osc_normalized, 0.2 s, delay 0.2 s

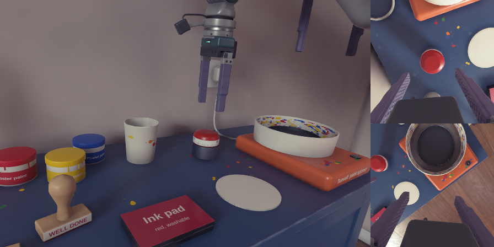R 348 28 1068, 0 0 -100, 0 -100 0, 80. L 371 235 935, 1 0 -100, -84 -53 0, 80. Camera -186 194 1037, 95 16 -28, 19 -98 8

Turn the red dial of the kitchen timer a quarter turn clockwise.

[0.000, 0.000, 0.000, 0.000, 0.000, 0.000, -1.00, 0.000, 0.000, 0.007, 0.000, 0.000, 0.000, -1.00]
